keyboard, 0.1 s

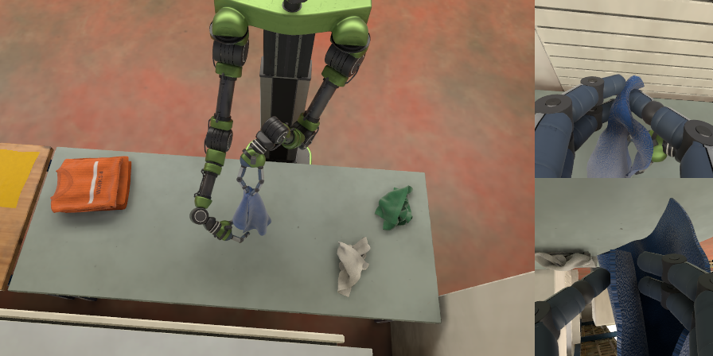R -73 1649 471, 79 57 21, -25 0 97, 22, tips 0 -19 145, 12 20 146, -12 19 146. L -41 1240 497, -7 48 -88, -100 0 8, 0, tips 0 9 144, 12 -7 147, -12 -7 147. Base. Camera 2599, 1 91 40, 100 -2 0

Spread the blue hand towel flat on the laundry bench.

R> x7
